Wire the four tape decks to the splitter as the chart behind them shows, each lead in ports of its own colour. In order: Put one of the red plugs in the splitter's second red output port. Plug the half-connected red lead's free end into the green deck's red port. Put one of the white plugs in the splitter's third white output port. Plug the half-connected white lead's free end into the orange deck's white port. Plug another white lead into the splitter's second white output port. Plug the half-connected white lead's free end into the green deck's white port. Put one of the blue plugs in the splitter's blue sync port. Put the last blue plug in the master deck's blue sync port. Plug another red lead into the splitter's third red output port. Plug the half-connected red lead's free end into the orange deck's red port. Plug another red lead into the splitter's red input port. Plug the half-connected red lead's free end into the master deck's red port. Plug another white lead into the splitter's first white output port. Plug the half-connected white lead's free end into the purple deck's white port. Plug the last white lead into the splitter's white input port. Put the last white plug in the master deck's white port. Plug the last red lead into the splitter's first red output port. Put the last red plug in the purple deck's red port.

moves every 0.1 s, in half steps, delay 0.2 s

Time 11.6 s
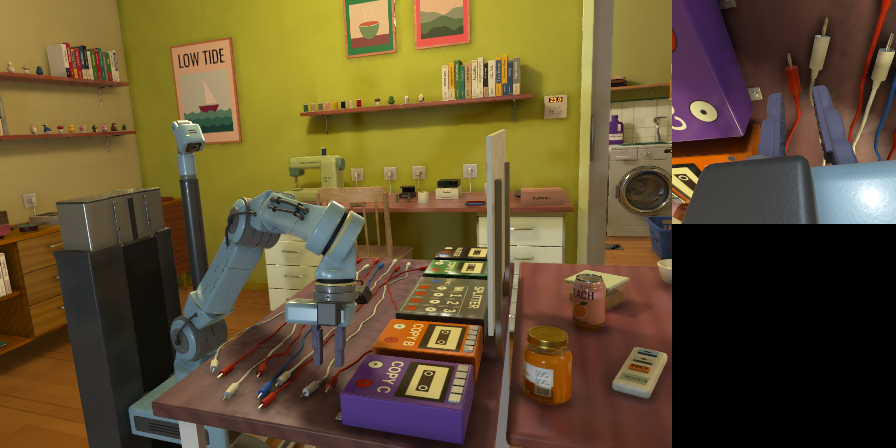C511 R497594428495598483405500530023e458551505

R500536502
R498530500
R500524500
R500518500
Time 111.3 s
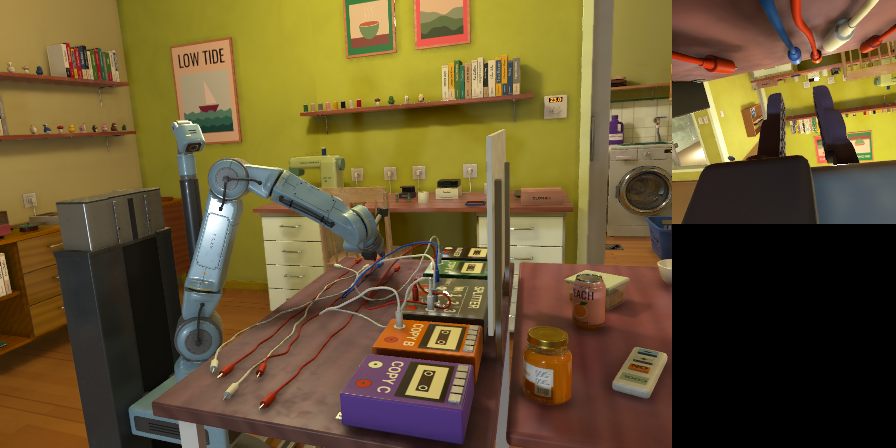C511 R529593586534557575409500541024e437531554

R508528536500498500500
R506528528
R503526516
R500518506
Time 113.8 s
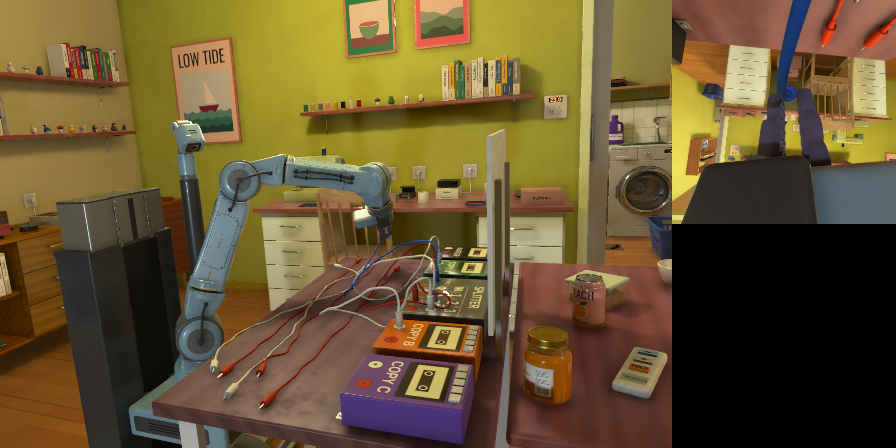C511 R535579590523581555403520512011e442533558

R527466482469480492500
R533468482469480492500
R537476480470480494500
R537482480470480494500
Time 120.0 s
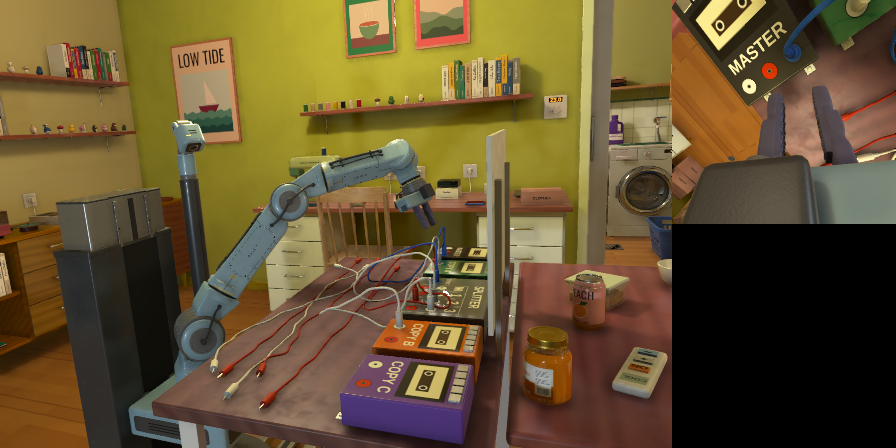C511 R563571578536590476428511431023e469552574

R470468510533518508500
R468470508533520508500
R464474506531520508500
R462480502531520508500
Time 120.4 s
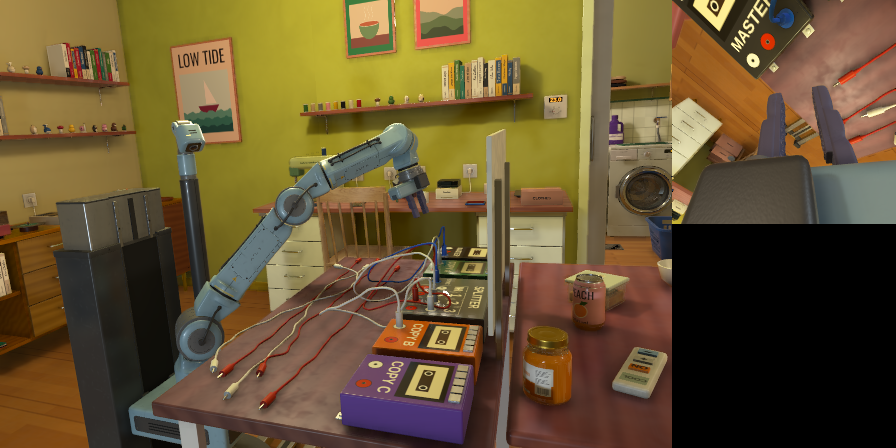C511 R558563580529596493418521446023e473553570

R462488492531520508500
R467500478531518508500
R474514469533520508500
R478524469533520508500
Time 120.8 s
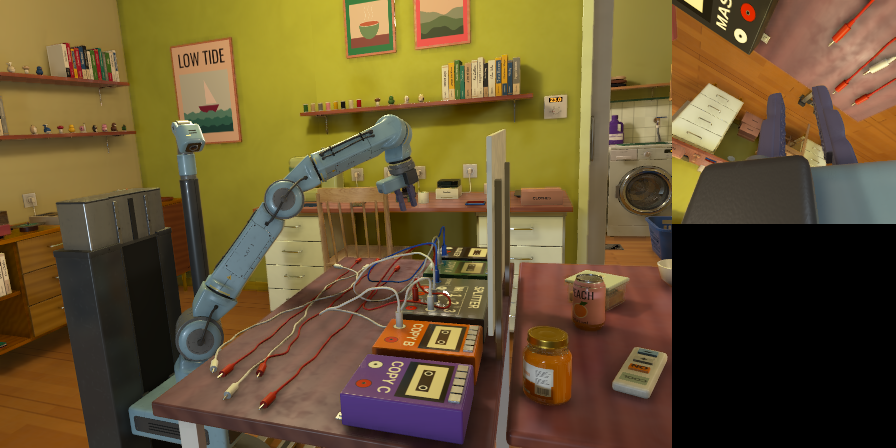C511 R550559580523596512410526465023e466547565

R481530475531520508500
R481534479531518508500
R479538485531518508500e465480486
R479540487531520508500
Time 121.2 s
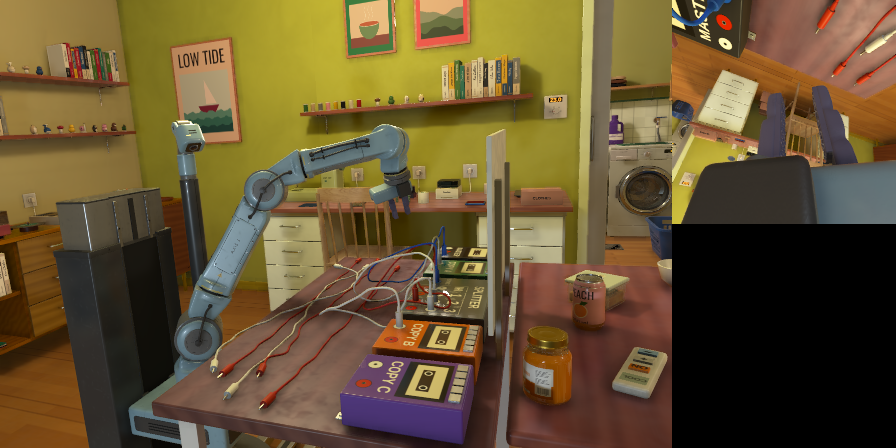C511 R545564574521593531405527485023e456539558

R479538491531520508500
R481540489531520508500
R484542495531520508500
R488544497531520508500
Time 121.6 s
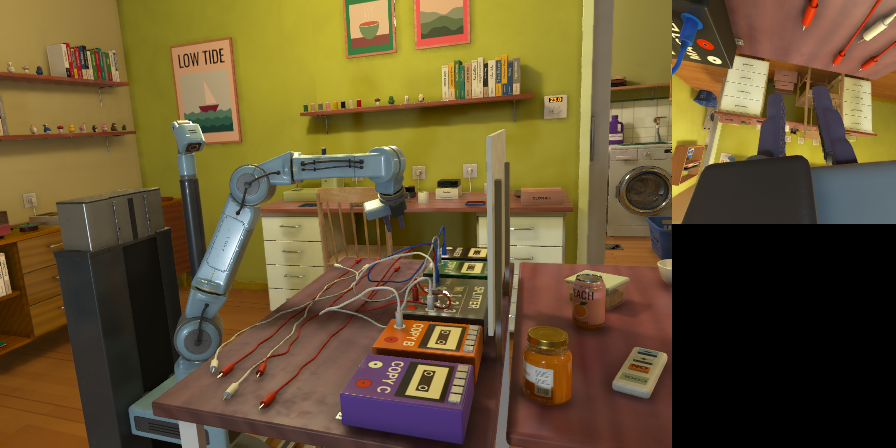C511 R541571572521586547403523502023e449536554

R490544499531520508500
R494546502533518508500
R498544506530518506500
R502544506528520506500
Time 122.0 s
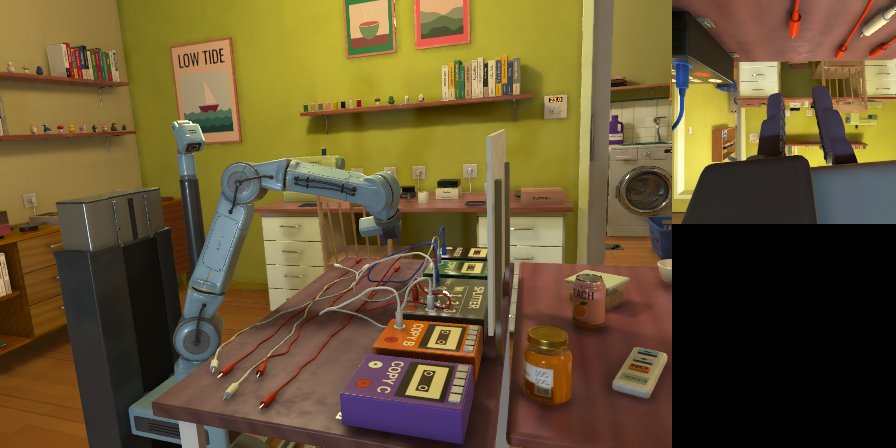C511 R538580571525574562403514521023e445534552

R502538508522516507500
R502532506514508505500
R500518506
R500508502502500500500
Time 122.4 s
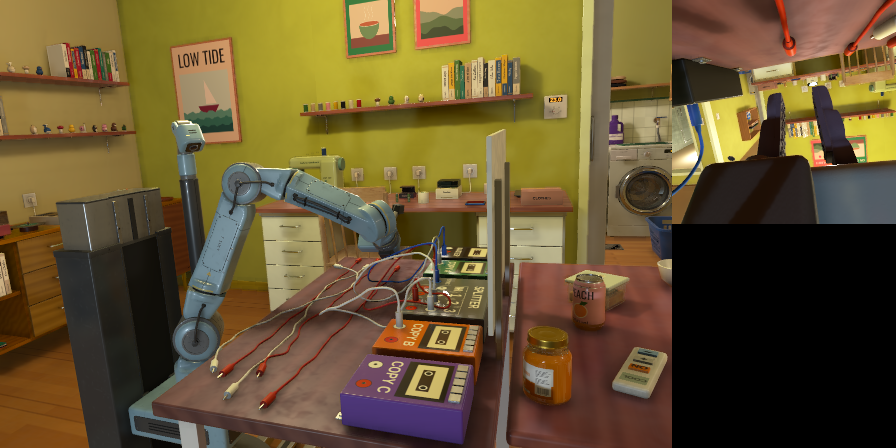C511 R538590572531560573407503537023e447534551

hold
hold
hold
R507512518500500500494
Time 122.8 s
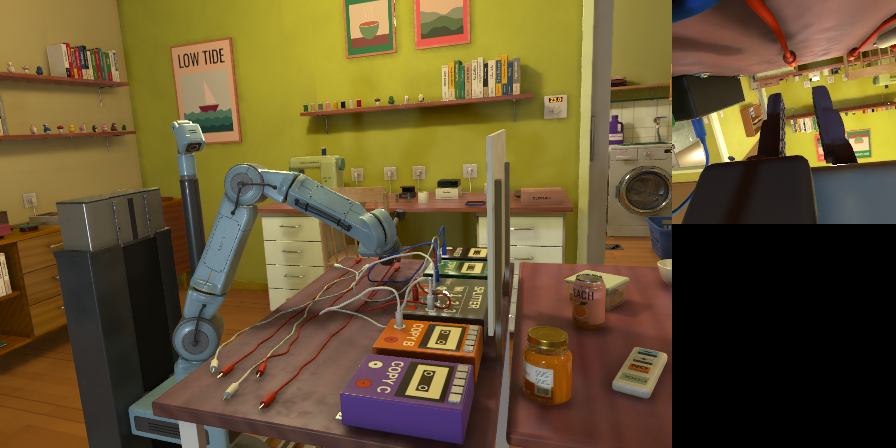C511 R538593573532557576408500539023e448535551

R512524533
R512532535500498500500
R509530524
R507526514
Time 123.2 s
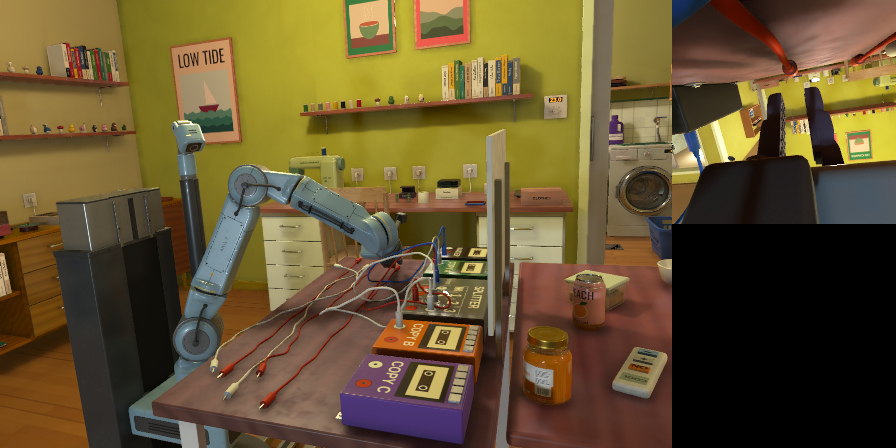C511 R540597577531557576408500539017e450536552

R502518506500500500483
R498510502
R496504500
hold
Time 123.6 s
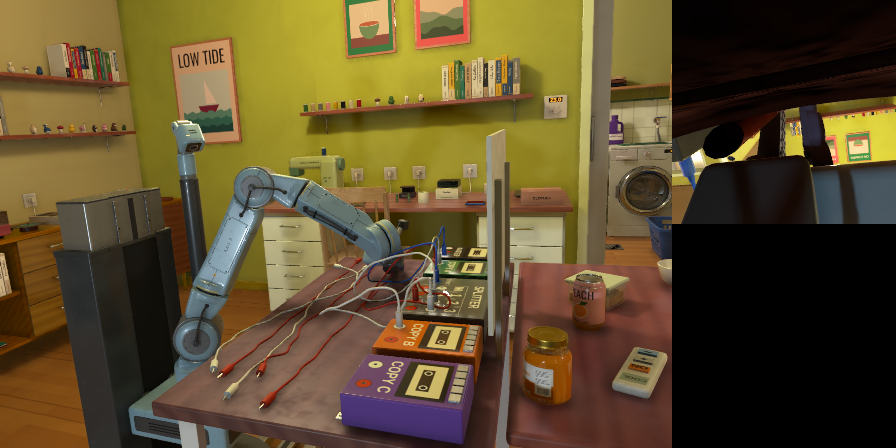C511 R541601580531557576407500538012e453537553

R496504500
hold
hold
R502484500
R504462498496498502500
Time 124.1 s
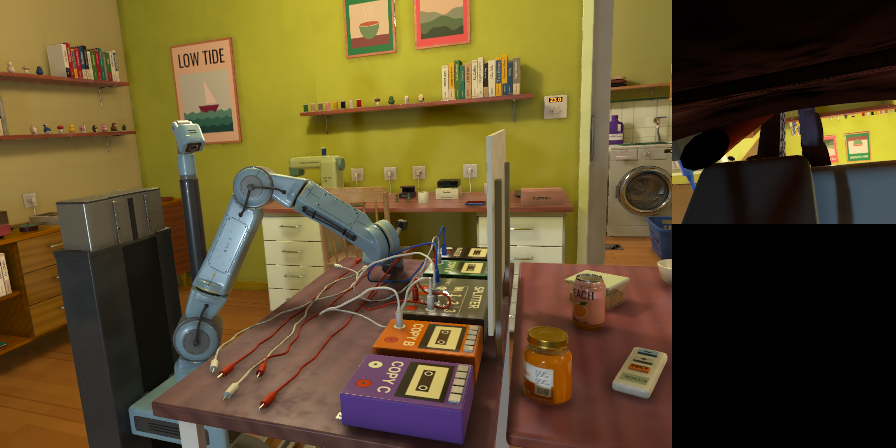C511 R540601580531557576408500538011e452537553

R505436484482494501500
R502426468470490500500
R495434442466488500500
R490450422464486502500
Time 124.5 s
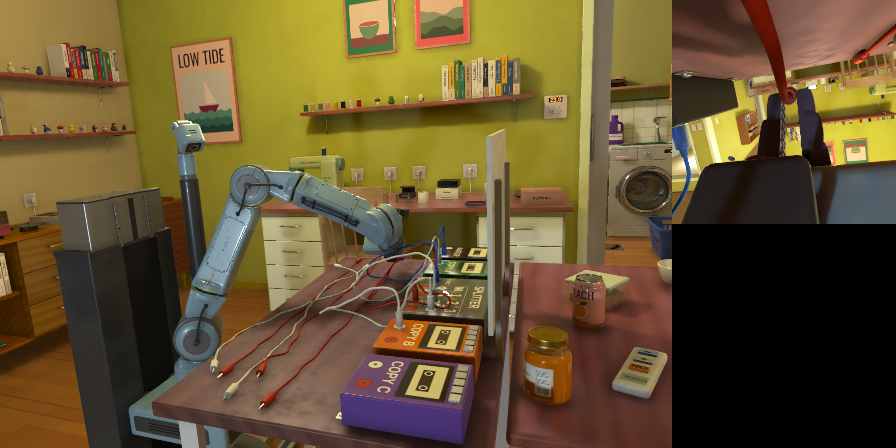C511 R541592578529564572406503535011e450536553

R487462411464486502500
R485468413464486502500
R483468411464486502500
R483468409462486502500
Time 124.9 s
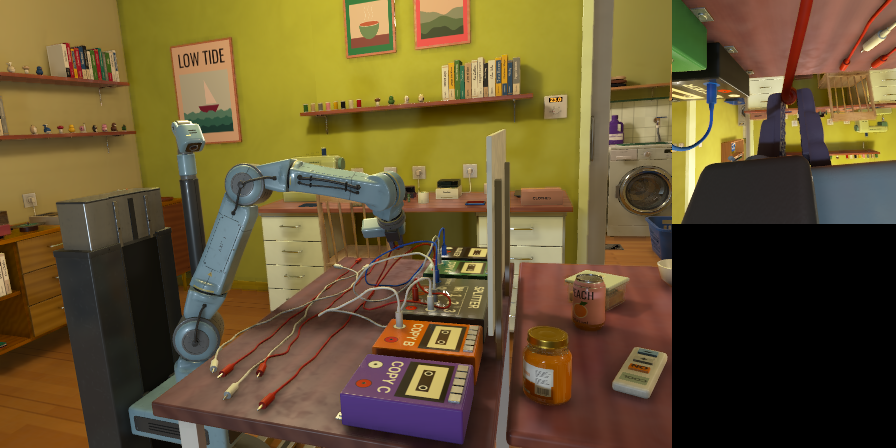C511 R538581561522581555403510524011e448535551

R485470409462486502500
R485470411464486502500
R487474409464486502500
R489474406462486500500
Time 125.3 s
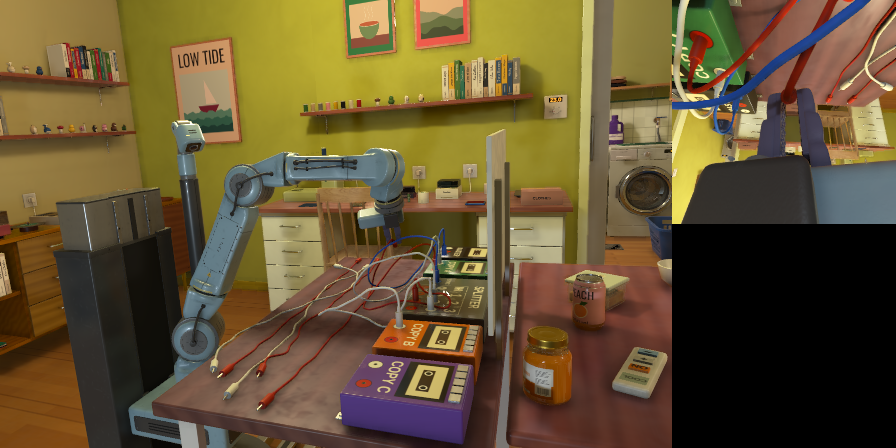C511 R535574542516593532401513511011e449535548

R493478404462486500500
R495480406464486502500
R499486404464486502500
R503488404464486502500
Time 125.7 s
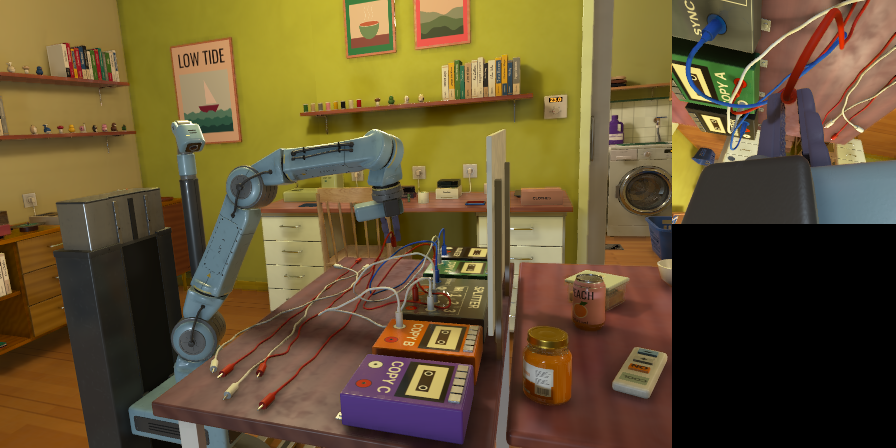C511 R532568521514599507401514497011e451536545

R504490400462486500500e522512493
R509496401462486500500e520512493
R509496403462486500500e517510489
R511502403464488502500e513508487
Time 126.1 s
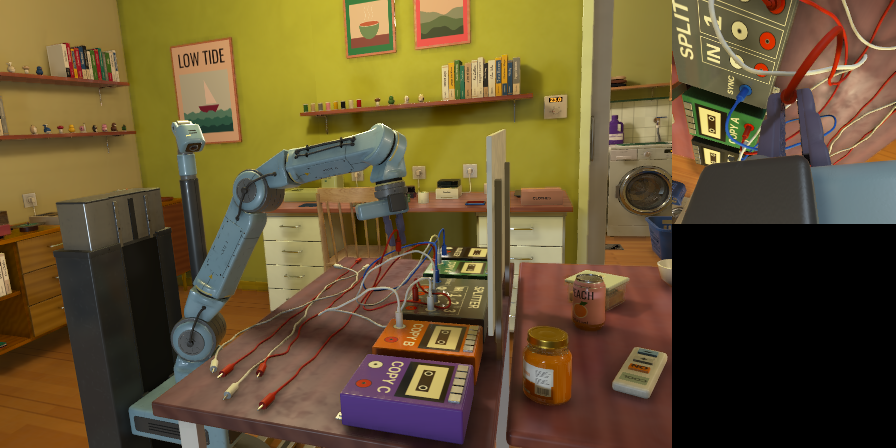C511 R532566503513598485402510485011e455539542

R509522417464488500500
R508546433464488500500
R504564464468488500500
R501572488476490501500
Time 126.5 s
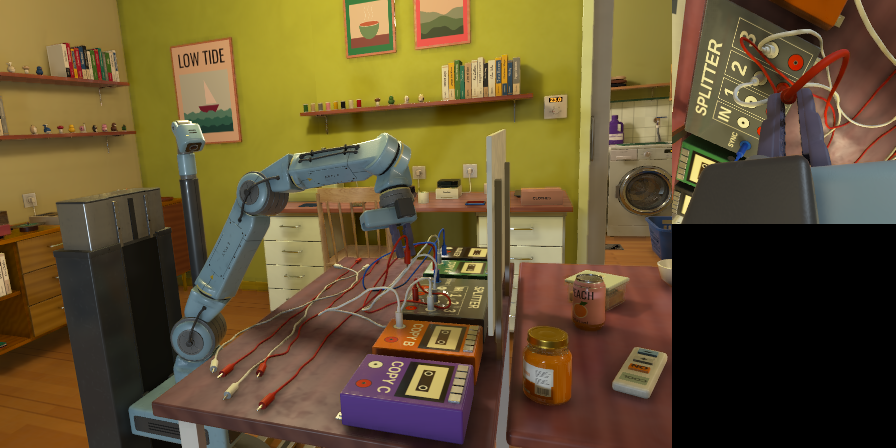C511 R534567483514591460404504474011e457540540

R498560500486494501500
R500540504
R500518504
hold
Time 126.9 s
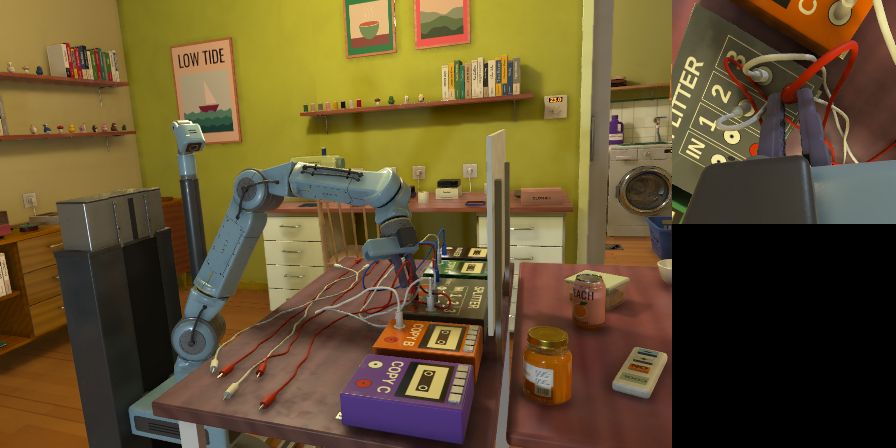C511 R535582477516582445406497467011e455538543

R500502500
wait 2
R500508498
R498514498
R494512508
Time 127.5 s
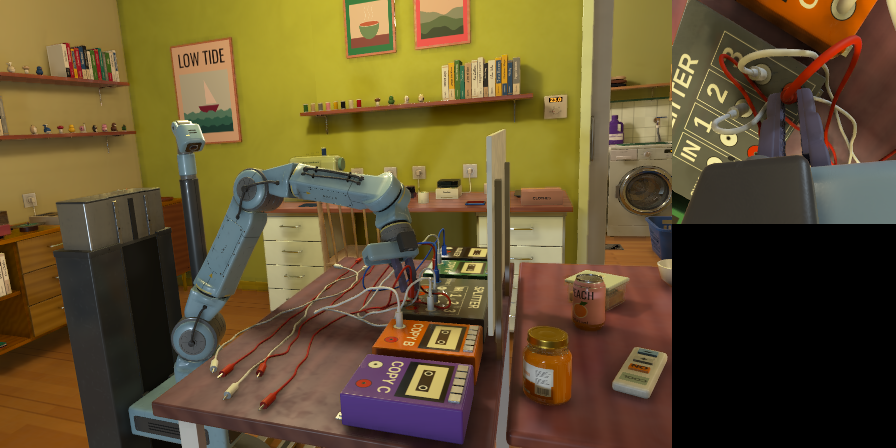C511 R535583478517582446406497467011e455538544

R491504525
R490500531
R491500527
R502496494
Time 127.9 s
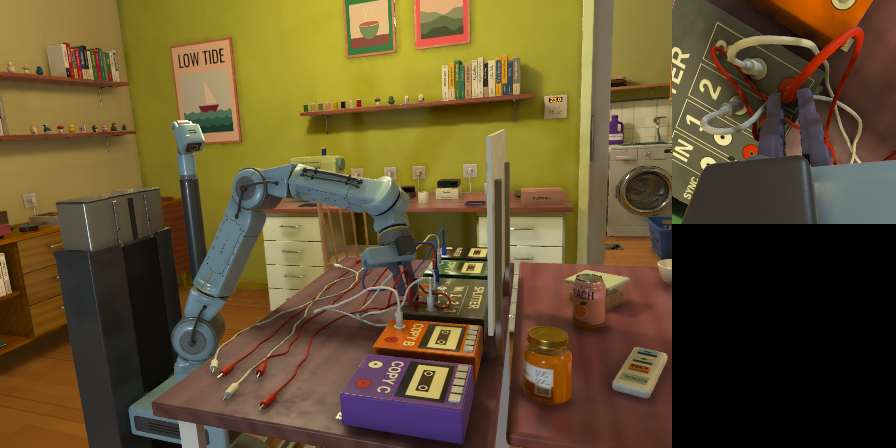C511 R534585480517582445406497467011e454538545

R512490465
R512494467
R505498488
R500498498500500498500
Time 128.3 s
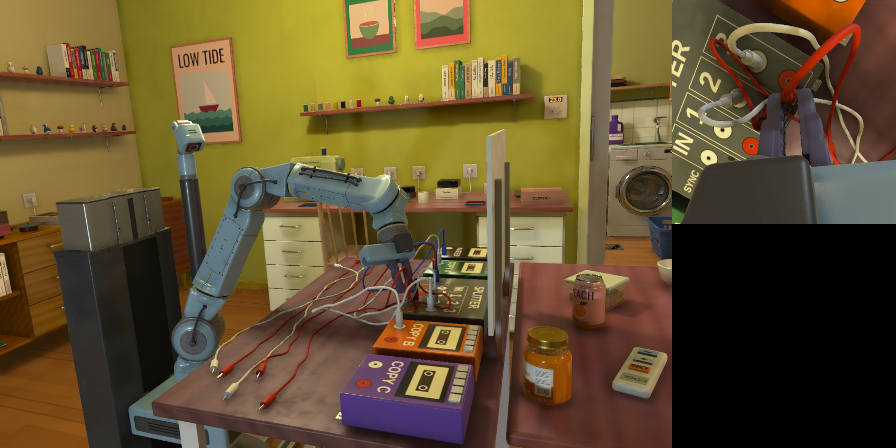C511 R533584481516582446406497467011e454538545

hold
R500500500
hold
hold
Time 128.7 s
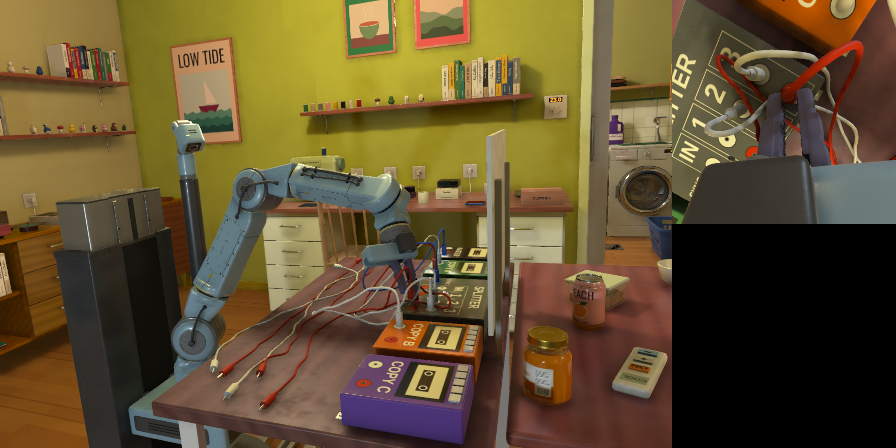C511 R534583478517582446406498467011e455538544

R500504502
R500506504
R500510502
R500514500
R500524500
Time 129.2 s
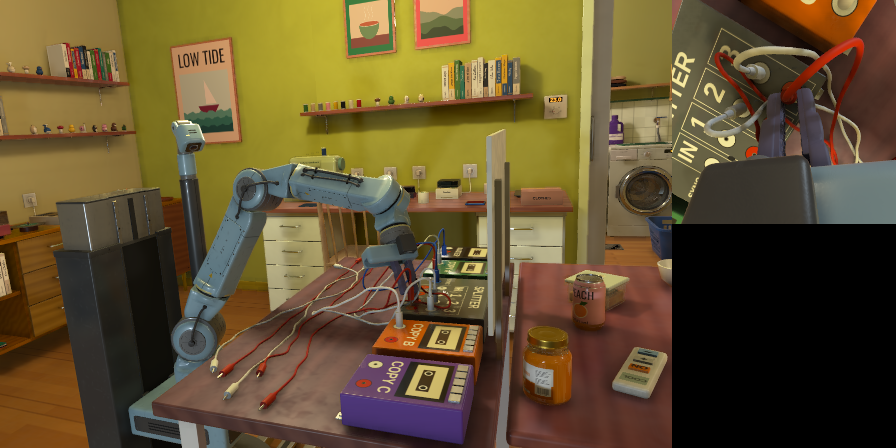C511 R535584478517582446406498467011e455538544

R500530500502500502500
R500534500502500504500
R500532500504500504500
R500532500
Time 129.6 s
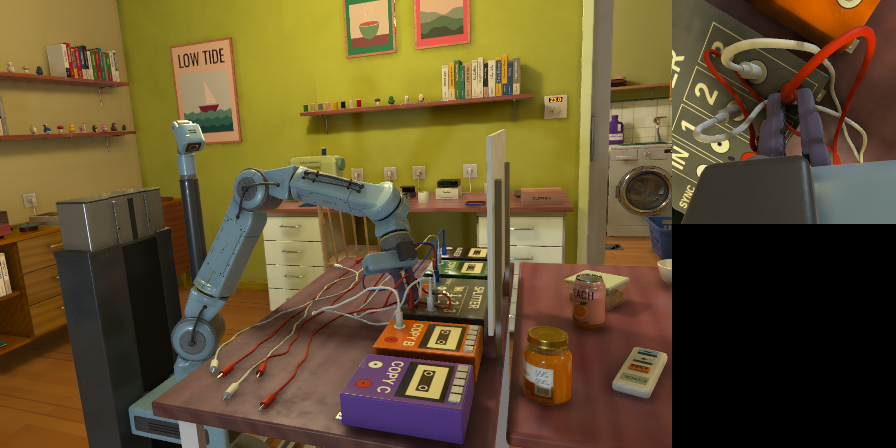C511 R535588478517582446406498467011e455538544

R500530500
R500516500504502504500
R500500500502502500500
R500498500
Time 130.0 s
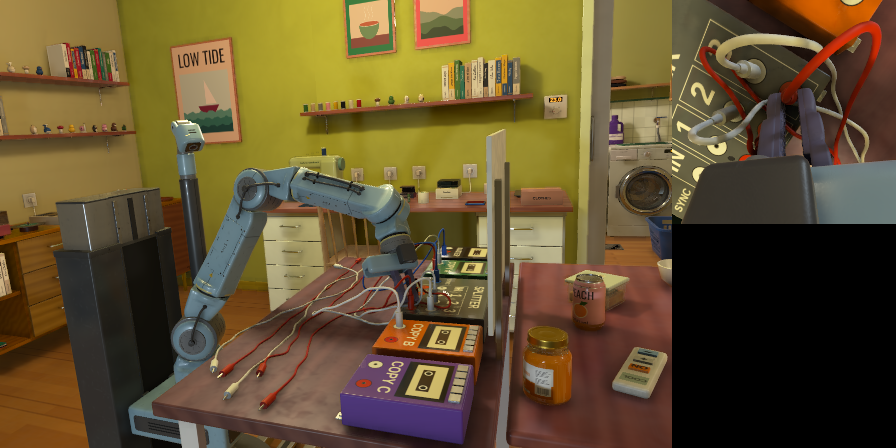C511 R535589478517582445406498467012e455538544

hold
hold
hold
R500496502500500500510
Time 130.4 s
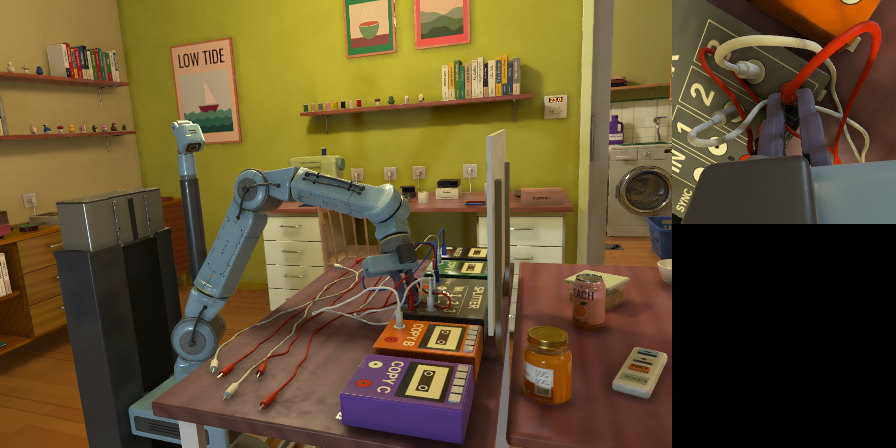C511 R535589478517582446405498467011e455539544

R500496502500500500508
R500498500
hold
hold
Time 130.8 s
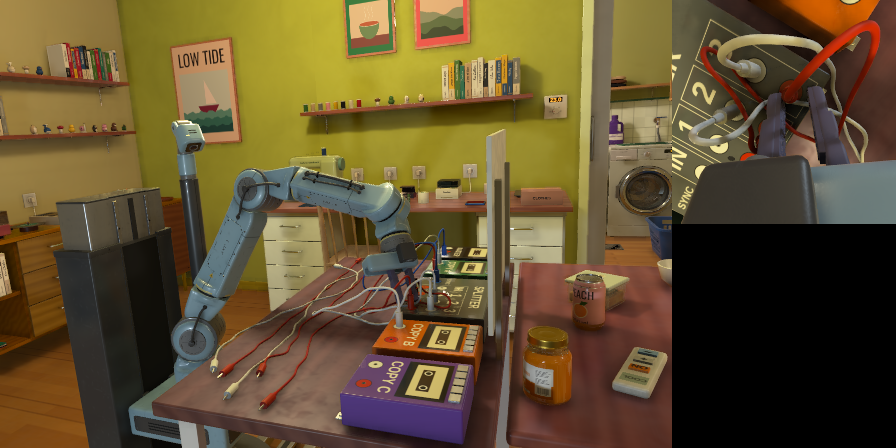C511 R535588478517582446405498467019e455538544

R502500502
R504494506500500500504
R501480512
R497466516
R491448525500494506500
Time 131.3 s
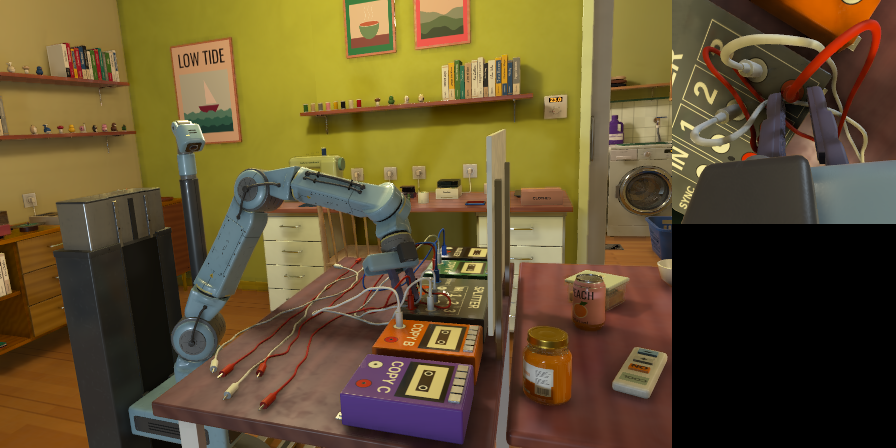C511 R535588479517582446405498467019e455539544

R490438531501488514500
R486440531501480520500
R485450525501476524500
R477454519499476526500
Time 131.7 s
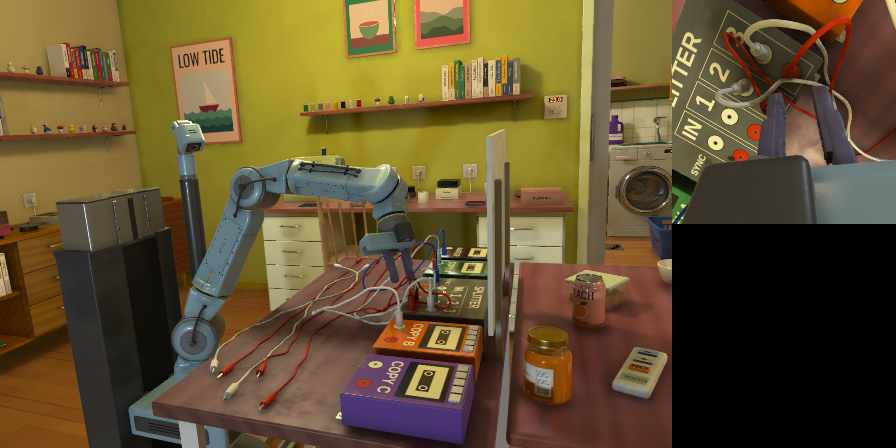C511 R533577484515583447407494463023e452537546

R469458516500474528500
R459464512502474528500
R452468507502474528500
R450474499502476528500
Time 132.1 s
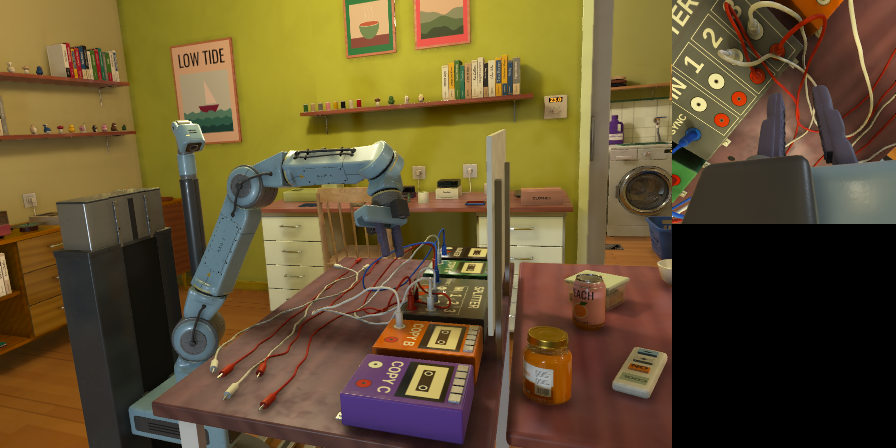C511 R528567488509586449418477447023e450536546

R449480491502476528500
R451488479502474528500
R454490468502474528500
R462498460502476528500
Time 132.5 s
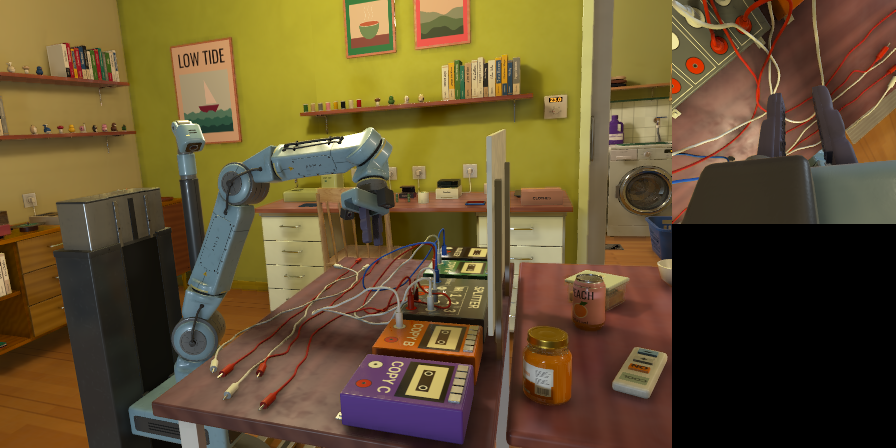C511 R518562488500587451436462433023e445534545

R463500454501476526500
R467502452501474526500
R471504452501474526500
R473506449502474528500
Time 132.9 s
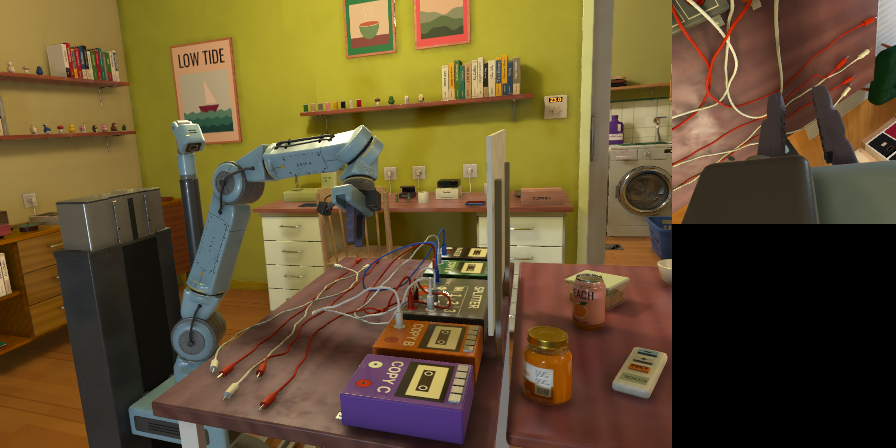C511 R509561480491587451459452422023e443533543

R475506449502474528500
R475508447502474528500
R473510447499476526500
R473510449499476526500
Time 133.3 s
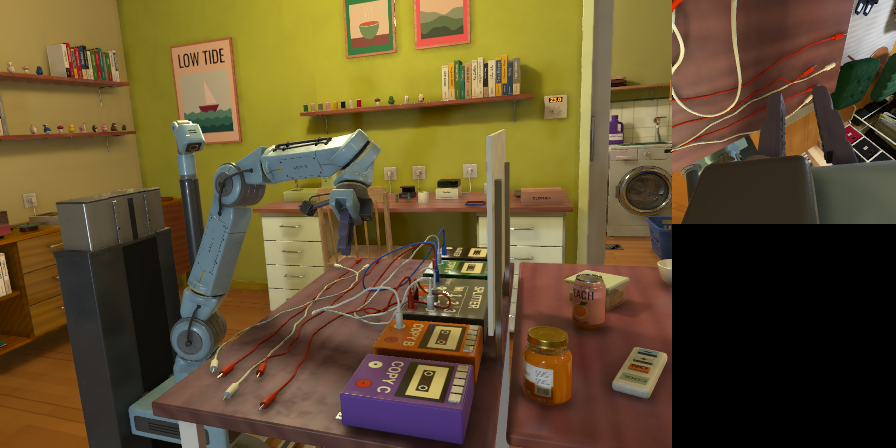C511 R503561471484585450482448417023e445534539

R473512451502474528500
R471514452502474528500
R469514452501474526500
R471516454501476526500
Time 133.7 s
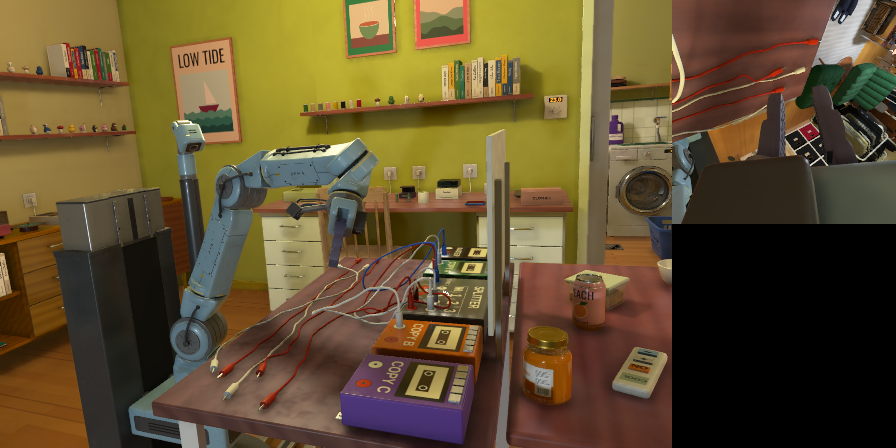C511 R497564459476581447512448415023e446535535

R469520454501476526500
R470522456501474526500
R466522458499474526500
R468526462500474528500
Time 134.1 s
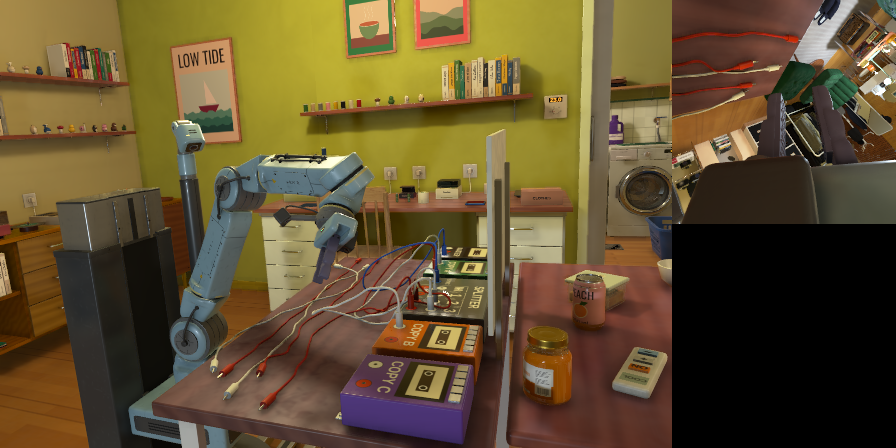C511 R490568448470576443538454419023e446535532

R466526462501474526500
R466528464501474526500
R466530464501476526500
R470534466501474526500
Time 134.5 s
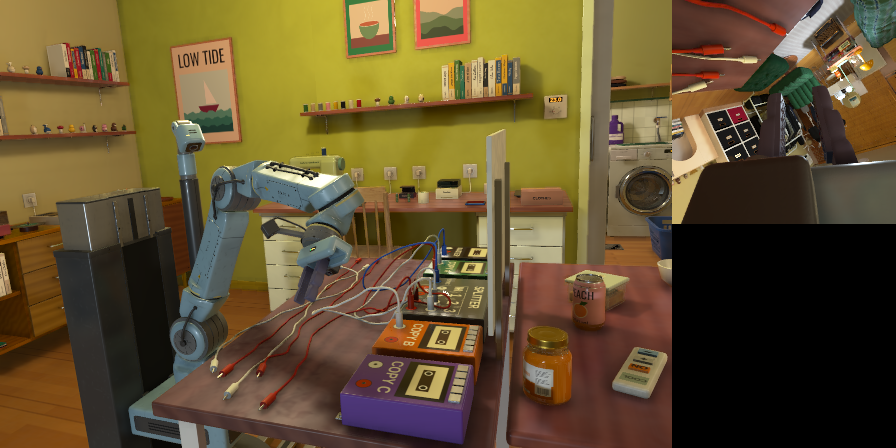C511 R483573440467571437561465429023e444535530

R472536465501474526500
R474538471501474526500
R480544473500476528500
R485546479499476526500
